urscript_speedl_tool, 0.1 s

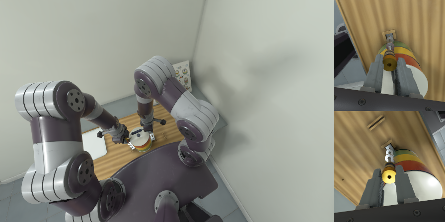R -104 692 295, 0 100 0, 1 0 -100, 23. L -255 691 225, 1 100 -1, -1 1 100, 23. Base. Camera 892, 0 85 53, 100 0 0

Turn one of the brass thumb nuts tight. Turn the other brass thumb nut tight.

speedl(in_tool([0.000, 0.000, 0.000, 0.02, 0.03, 0.07]), a=5) # right
rq_move(151) # right
speedl(in_tool([0.005, 0.002, 0.000, 0.00, -0.01, 0.09]), a=5) # left
rq_move(164) # left
set_base([0.000, 0.000, 0.00])
